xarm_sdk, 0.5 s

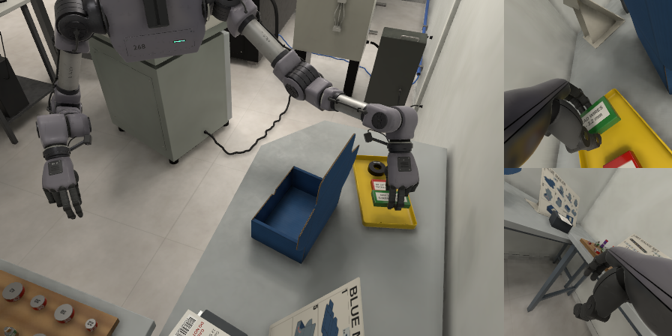R 448 -319 883, 33 1 -94, 94 1 33, 54, tips 15 12 124, 24 81 125, 5 81 125, -11 40 66, -27 37 59. L 666 518 864, 7 8 -99, -93 37 -3, 45, tips 15 -15 124, 23 -75 125, 5 -76 125, -12 -42 56, -27 -39 52. Base. Camera 1211 -84 1695, -67 23 -71, 31 95 1
right.set_servo_cartesian([448.4, -318.6, 883.1, 160.5, -0.6, 90.8])
right.set_gripper_position(478)
right.move_thumb(14.9, 12.0, 124.2)
right.move_index(23.6, 80.9, 125.0)
right.move_middle(5.0, 81.1, 125.1)
right.move_ring(-11.3, 39.9, 66.0)
right.move_little(-27.0, 37.4, 59.2)
left.set_servo_cartesian([665.9, 518.3, 864.2, -178.1, 5.9, -111.5])
left.set_gripper_position(401)
left.move_thumb(14.8, -15.3, 124.3)
left.move_index(23.1, -75.5, 125.0)
left.move_middle(5.0, -75.6, 125.3)
left.move_ring(-11.7, -42.0, 56.1)
left.move_little(-27.5, -39.1, 51.9)
base.move(0.0, 0.0, 0.0)

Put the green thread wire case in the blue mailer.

right.set_servo_cartesian([448.3, -318.4, 883.0, 160.5, -0.6, 90.8])
right.set_gripper_position(476)
right.move_thumb(14.9, 12.3, 124.2)
right.move_index(23.6, 81.0, 125.0)
right.move_middle(5.0, 81.2, 125.0)
right.move_ring(-11.2, 39.5, 66.2)
right.move_little(-27.0, 37.4, 59.1)
left.set_servo_cartesian([597.7, 546.3, 879.2, -184.3, 10.9, -109.8])
left.set_gripper_position(268)
left.move_thumb(15.9, -30.9, 122.2)
left.move_index(22.1, -68.8, 124.0)
left.move_middle(5.0, -68.8, 123.8)
left.move_ring(-11.6, -42.4, 55.8)
left.move_little(-27.4, -39.5, 51.5)
